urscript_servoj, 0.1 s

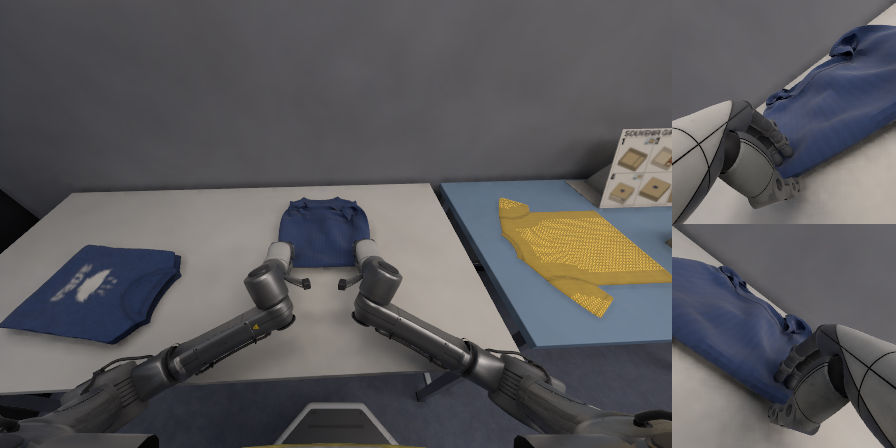R joints 18 24 -54 113 -20 -74 63, 566 -73 23, 31 2 -95, 95 6 31, 26, tips 15 29 134, 25 71 136, 7 71 135, -11 70 131. L joints 15 32 -53 118 -20 -76 70, 558 151 22, 31 2 -95, -95 -6 -31, 24, tips 15 -31 134, 25 -72 135, 6 -70 135, -11 -70 131. Torso joints 746. Base. Head 0 46. Camera 133 0 645, 69 0 -72, 0 -100 0
servoj([0.3078, 0.4191, -0.9491, 1.9790, -0.3452, -1.2911, 1.1006]) # right
rq_move(192) # right
set_thumb([0.015, 0.029, 0.134]) # right
set_index([0.025, 0.071, 0.136]) # right
set_middle([0.007, 0.071, 0.135]) # right
set_ring([-0.011, 0.070, 0.131]) # right
servoj([0.2621, 0.5634, -0.9209, 2.0534, -0.3421, -1.3324, 1.2146]) # left
rq_move(196) # left
set_thumb([0.015, -0.031, 0.134]) # left
set_index([0.025, -0.072, 0.135]) # left
set_middle([0.006, -0.070, 0.135]) # left
set_ring([-0.011, -0.070, 0.131]) # left
set_torso([0.746])
set_base([0.000, 0.000, 0.0000])
set_head([0.0015, 0.8041])

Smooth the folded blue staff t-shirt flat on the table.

servoj([0.3085, 0.4184, -0.9487, 1.9718, -0.3459, -1.2839, 1.1027]) # right
rq_move(208) # right
set_thumb([0.015, 0.032, 0.135]) # right
set_index([0.025, 0.065, 0.136]) # right
set_middle([0.007, 0.067, 0.136]) # right
set_ring([-0.011, 0.065, 0.131]) # right
servoj([0.2633, 0.5581, -0.9186, 2.0450, -0.3435, -1.3340, 1.2177]) # left
rq_move(212) # left
set_thumb([0.016, -0.033, 0.134]) # left
set_index([0.025, -0.069, 0.135]) # left
set_middle([0.006, -0.065, 0.135]) # left
set_ring([-0.011, -0.065, 0.131]) # left
set_base([0.000, 0.000, -0.0001])
set_head([0.0026, 0.8042])
